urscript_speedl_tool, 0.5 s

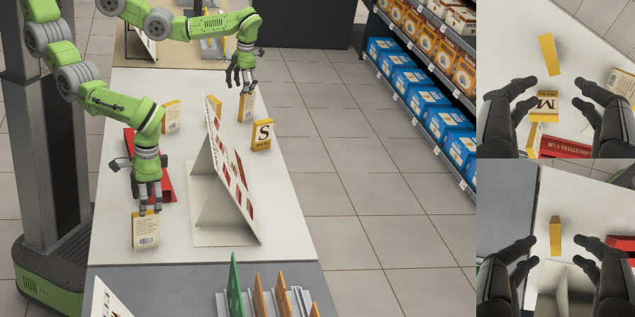R -152 912 1147, 0 100 0, -37 0 93, 55, tips 19 -36 147, 18 35 146, -18 36 147, -18 -35 147. L 93 913 1848, -1 100 -1, 59 0 -81, 55, tips 18 36 147, 18 -35 147, -18 -35 147, -18 35 146. Base. Camera 1864, 5 55 83, 100 -9 0

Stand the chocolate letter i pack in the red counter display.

speedl(in_tool([-0.002, 0.001, 0.000, 0.00, 0.00, 0.00]), a=5) # right
rq_move(143) # right
set_thumb([0.000, 0.000, 0.000]) # right
set_index([0.000, 0.000, 0.000]) # right
set_middle([0.000, 0.000, 0.000]) # right
set_ring([0.000, 0.000, 0.000]) # right
speedl(in_tool([0.093, -0.010, 0.003, 0.00, 0.00, -0.44]), a=5) # left
rq_move(143) # left
set_thumb([0.000, 0.000, 0.000]) # left
set_index([0.000, 0.000, 0.000]) # left
set_middle([0.000, 0.000, 0.000]) # left
set_ring([0.000, 0.000, 0.000]) # left
set_base([0.000, 0.000, 0.000])
